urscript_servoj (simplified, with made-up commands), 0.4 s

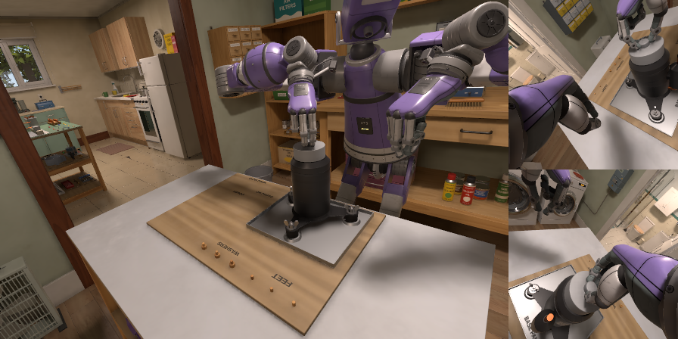R joints 122 34 -77 129 69 -83 65, 423 5 248, 0 0 -100, 86 50 0, 15, tips 15 32 124, 24 61 125, 6 62 124, -10 43 56. L joints 109 78 -62 131 87 -72 25, 423 218 251, 0 0 -100, -86 51 0, 0, tips 15 -38 124, 16 -56 126, 6 -43 74, -10 -40 66. Torso joints 417. Base. Camera 953 337 454, -64 -65 -40, -67 73 -13
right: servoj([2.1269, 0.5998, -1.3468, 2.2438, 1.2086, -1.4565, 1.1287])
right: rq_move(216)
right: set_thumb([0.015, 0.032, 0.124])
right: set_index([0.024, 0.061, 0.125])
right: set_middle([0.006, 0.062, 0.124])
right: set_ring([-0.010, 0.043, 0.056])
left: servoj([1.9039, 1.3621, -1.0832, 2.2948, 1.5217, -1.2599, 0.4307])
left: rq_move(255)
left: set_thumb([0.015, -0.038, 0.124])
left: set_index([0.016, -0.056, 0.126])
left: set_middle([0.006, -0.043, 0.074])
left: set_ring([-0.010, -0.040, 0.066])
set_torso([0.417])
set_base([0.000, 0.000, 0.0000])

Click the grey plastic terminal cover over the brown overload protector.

right: servoj([2.0928, 0.6062, -1.3722, 2.2552, 1.1607, -1.4397, 1.1346])
right: rq_move(255)
right: set_thumb([0.017, 0.050, 0.118])
right: set_index([0.022, 0.052, 0.122])
right: set_middle([0.006, 0.052, 0.121])
left: servoj([1.9041, 1.3574, -1.0838, 2.2873, 1.5216, -1.2612, 0.4273])
